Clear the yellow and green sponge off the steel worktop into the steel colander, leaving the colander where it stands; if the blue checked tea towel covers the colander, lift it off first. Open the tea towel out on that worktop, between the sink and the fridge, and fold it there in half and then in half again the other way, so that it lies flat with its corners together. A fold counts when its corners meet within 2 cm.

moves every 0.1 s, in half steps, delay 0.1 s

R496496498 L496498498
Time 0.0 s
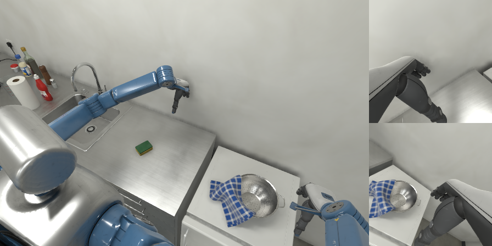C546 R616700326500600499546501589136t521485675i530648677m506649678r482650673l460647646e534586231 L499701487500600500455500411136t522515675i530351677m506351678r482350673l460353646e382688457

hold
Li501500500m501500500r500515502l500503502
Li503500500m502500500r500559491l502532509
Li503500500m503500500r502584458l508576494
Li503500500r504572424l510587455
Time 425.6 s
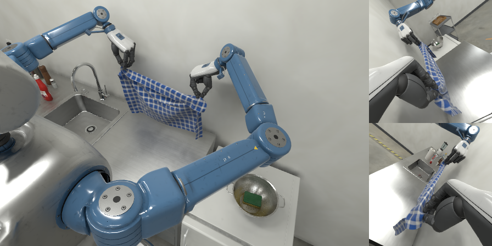C546 R523674466499600500411499545000t521547675i535566677m511568677r486561579l469560572e566631349 L418664519501600500411500545000t523450675i534434677m508437675r486439579l469440572e318623459

R489580482 L483550469
R487574479 L480548465
R483574475 L476556459
R481572471 L474556455
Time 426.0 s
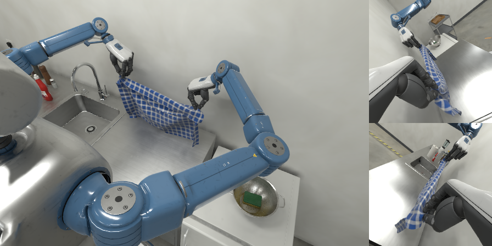C546 R521694463499600500411499545000t521547675i535566677m511568677r486561579l469560572e567640344 L414678512501600501411500545000t523450675i534434677m508437675r486439579l469440572e308630455

R476570467e501534482 L474554453
R478568463e503530480 L474554451e469520483
R478566463 L474554451e469514483
R476564461 L476552451
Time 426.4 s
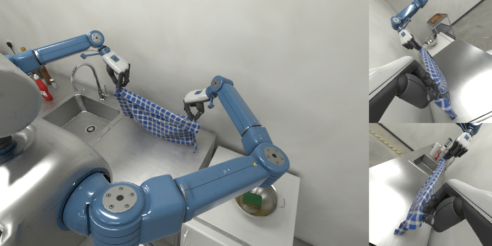C546 R516708457500600500411500545000t521547675i535566677m511568677r486561579l469560572e568645340 L409689504501600501411500545000t523450675i534434677m508437675r486439579l469440572e300633451

R476562457 L476554451
R476558455 L476556451
R474550453 L474558449
R476548451 L475560445
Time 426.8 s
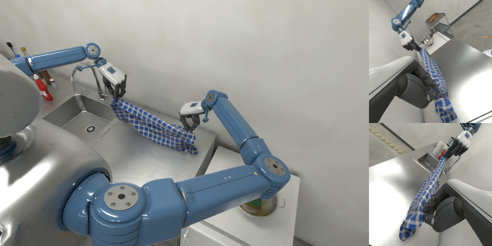C546 R511721449500600500411500545000t521547675i535566677m511568677r486561579l469560572e569652333 L404701494501600501411500545000t523450675i534434677m508437674r486439579l469440572e291636446

R476546449e503518474 L475560443
R476546449e503516474 L477560443
R476546449e501522474 L477560445
R474546449e501522476 L477562445
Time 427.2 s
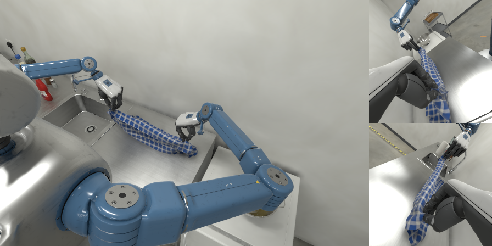C546 R506732438500600500411500545000t521547675i535566677m511568677r486561579l469560572e571655326 L399715483501600501411500545000t523450675i534434677m508437674r486439579l469440572e284639440

R474546451e501520476 L477560445
R478548457e497522480 L477560447
R482548465e495522486 L480554451
R495544484 L486542463
